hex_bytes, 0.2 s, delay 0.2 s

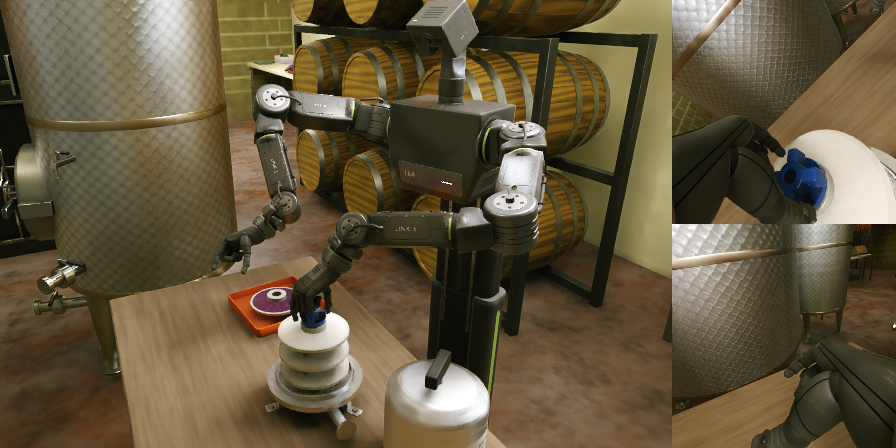R -262 568 1119, -22 68 -70, -95 0 30, 45, tips 12 0 105, 12 78 106, 5 37 62, -8 34 55, -18 32 50. L -60 587 945, -1 100 0, 93 1 37, 38, tips 14 -4 104, 12 -73 106, 5 -36 63, -9 -34 55, -18 -33 50. Camera 802, 0 38 92, 100 1 0

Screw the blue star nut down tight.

7FF8027FF7FF80080170E8008008008008008008008008008008008008008008008027FF8008008008019AA7FE7B5800801852800800800800800800800800800800
